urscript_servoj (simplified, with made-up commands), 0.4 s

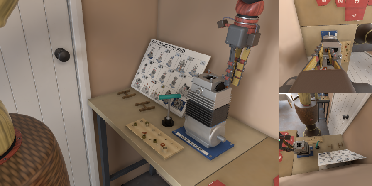R joints 27 40 13 66 5 61 77, 691 -319 268, 3 7 -100, -96 29 -1, 17. Torso joints 265. Base. Camera -58 -507 562, 71 54 -44, 61 -79 0
servoj([0.4782, 0.6937, 0.2214, 1.1580, 0.0826, 1.0704, 1.3496])
rq_move(221)
set_torso([0.265])
set_base([0.000, 0.000, 0.0000])

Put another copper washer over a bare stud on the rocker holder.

servoj([0.4777, 0.6993, 0.2243, 1.1566, 0.0828, 1.0635, 1.3495])
set_base([0.000, 0.000, -0.0001])
